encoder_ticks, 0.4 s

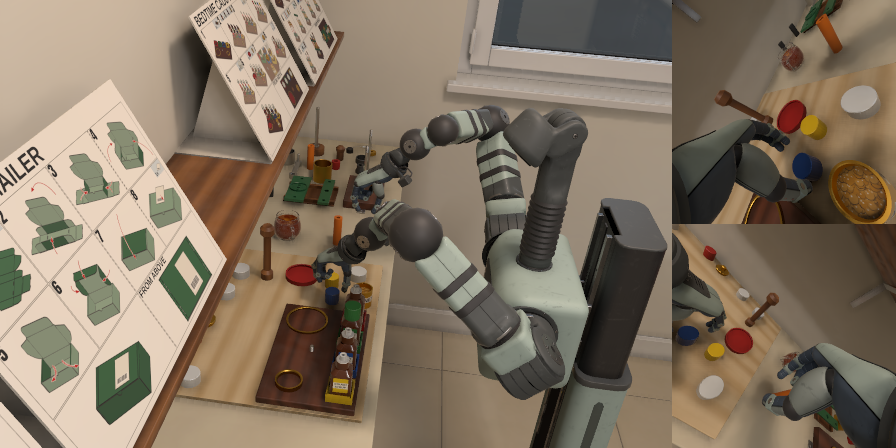R joints 167 57 56 129 82 -15 -18, 401 -277 181, 0 1 -100, 99 -13 0, 15, tips 13 20 104, 13 58 105, 5 37 62, -8 34 55. L joints 134 -6 65 99 46 -2 -9, 452 -129 61, 0 0 -100, -87 50 0, 51, tips 13 -8 104, 20 -71 105, 5 -72 105, -8 -34 55. Torso joints 534. Base. Camera 321 1165 977, 9 -86 -51, -99 -14 6
3948,2696,2688,3512,2981,1875,1845,15,13,20,104,13,58,105,5,37,62,-8,34,55,3575,1980,2791,3176,2569,2025,1946,51,13,-8,104,20,-71,105,5,-72,105,-8,-34,55,534,0,0,2048

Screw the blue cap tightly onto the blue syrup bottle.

3948,2697,2688,3512,2981,1876,1845,15,12,20,104,12,58,105,5,37,62,-8,34,55,3561,1975,2781,3183,2561,2045,1949,45,13,-12,104,20,-68,105,5,-68,105,-8,-34,55,534,0,0,2048
